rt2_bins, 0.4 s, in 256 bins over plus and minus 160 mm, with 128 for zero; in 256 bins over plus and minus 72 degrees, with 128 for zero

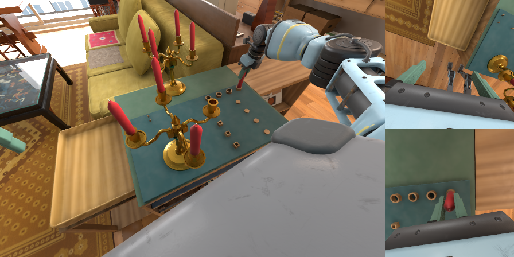R 618 -609 95, 21 1 -98, 2 -100 0, 21. L 473 225 306, 0 0 -100, 0 -100 0, 110. Base. Head -32 54. Camera 198 -39 529, 50 -31 -81, -53 -85 0

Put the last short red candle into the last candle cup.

0 128 128 136 128 128 128 232 128 128 128 128 128 128 0 128 128 128 128 128
